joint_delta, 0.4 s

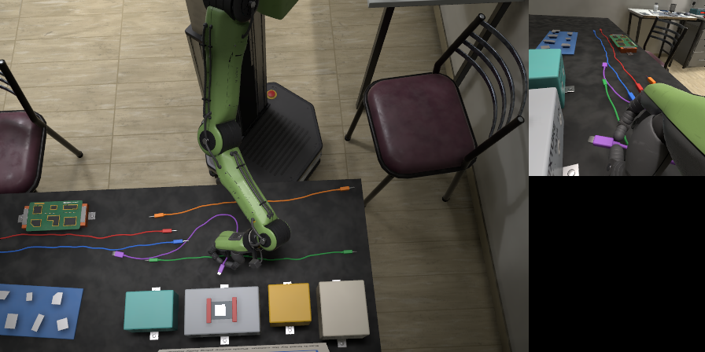R joints 15 39 56 -103 162, 324 -609 54, 5 -46 -89, -99 -10 0, 1, tips 17 34 107, 20 55 109, 7 45 62, -10 43 56. Torso joints 755. Base. Camera 618 -774 1471, -23 29 -93, 81 58 -2

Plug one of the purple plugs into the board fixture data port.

R476504526507491499t501506496i501492495m500500500r500499500 B500500500
